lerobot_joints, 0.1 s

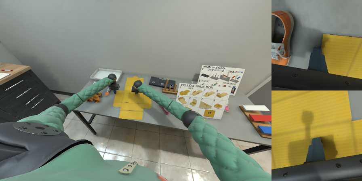R joints 53 0 -76 70 -142 69 50, 813 290 818, 33 22 -92, 33 -94 -10, 0. L joints 24 49 -29 90 -127 92 28, 736 520 813, -2 0 -100, 17 -98 0, 0. Torso joints 816. Base. Head 21 45. Camera 139 37 1577, 66 25 -71, 36 -93 0
{"right_j1.pos": 53.3, "right_j2.pos": -0.3, "right_j3.pos": -76.1, "right_j4.pos": 70.1, "right_j5.pos": -142.3, "right_j6.pos": 69.1, "right_j7.pos": 50.4, "right_grip.pos": 0, "left_j1.pos": 23.7, "left_j2.pos": 49.3, "left_j3.pos": -28.7, "left_j4.pos": 89.8, "left_j5.pos": -126.9, "left_j6.pos": 91.5, "left_j7.pos": 28.0, "left_grip.pos": 0, "t1.pos": 815.5, "forward.pos": 0.0, "left.pos": 0.0, "turn_left.pos": 0.0, "pan.pos": 20.9, "tilt.pos": 44.5}

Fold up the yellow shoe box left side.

{"right_j1.pos": 53.1, "right_j2.pos": -0.4, "right_j3.pos": -76.2, "right_j4.pos": 69.6, "right_j5.pos": -142.1, "right_j6.pos": 68.8, "right_j7.pos": 50.2, "right_grip.pos": 0, "left_j1.pos": 19.8, "left_j2.pos": 50.8, "left_j3.pos": -26.5, "left_j4.pos": 95.1, "left_j5.pos": -131.5, "left_j6.pos": 85.3, "left_j7.pos": 30.6, "left_grip.pos": 0, "t1.pos": 815.8, "forward.pos": 0.1, "left.pos": 0.0, "turn_left.pos": 0.0, "pan.pos": 20.8, "tilt.pos": 44.5}
